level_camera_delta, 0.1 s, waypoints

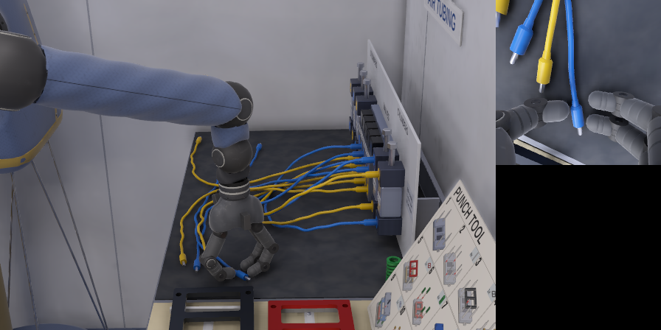R -41 817 1314, 2 100 -4, 89 0 46, 21, tips 0 -22 158, 15 21 160, -15 21 160. Base. Camera 821, -1 40 92, 100 3 0

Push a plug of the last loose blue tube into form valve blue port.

R495500508500501500501t500500501i500500500m500500500 B500500500
